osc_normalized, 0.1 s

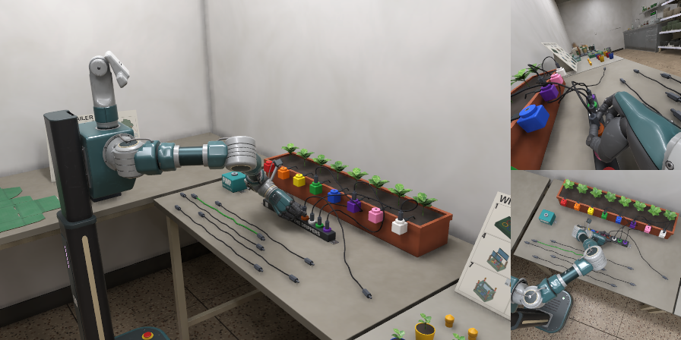R 602 -360 48, 66 -45 -60, -50 -86 9, 2, tips 20 35 106, 18 59 109, 7 46 63, -10 43 56, -22 42 50. Base. Camera -433 -1627 836, 51 78 -35, 83 -56 -4

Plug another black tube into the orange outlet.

[0.000, 0.000, 0.000, 0.000, 0.000, 0.000, 1.00, 0.000, 0.000, 0.000, 0.000, 0.000, 0.000, 0.000, 0.000, 0.000, 0.000, 0.000, 0.000, 0.000, 0.000, 0.000, 0.000, 0.000, 0.000]
